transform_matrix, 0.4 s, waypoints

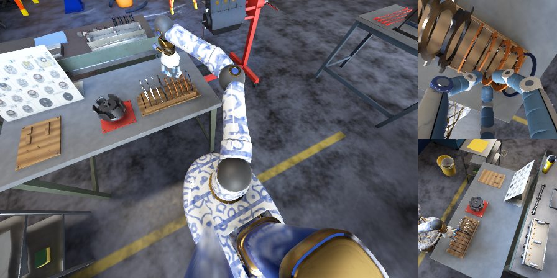R 697 -12 175, 26 0 -96, -1 -100 0, 17, tips 0 -17 147, 14 8 147, -14 8 147. Base. Camera -3 122 688, 42 -21 -88, -45 -89 0
matrix: 0.965 -0.011 0.263 0.697 -0.011 -1.000 -0.002 -0.012 0.263 -0.001 -0.965 0.175; gripper: 0.017; thumb: 0.000 -0.017 0.147; index: 0.014 0.008 0.147; middle: -0.014 0.008 0.147
base: 0.000 0.000 0.000

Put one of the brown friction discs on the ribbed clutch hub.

matrix: 0.967 0.010 0.253 0.705 -0.016 -0.995 0.100 -0.006 0.253 -0.100 -0.962 0.128; index: 0.014 0.009 0.147; middle: -0.014 0.009 0.147
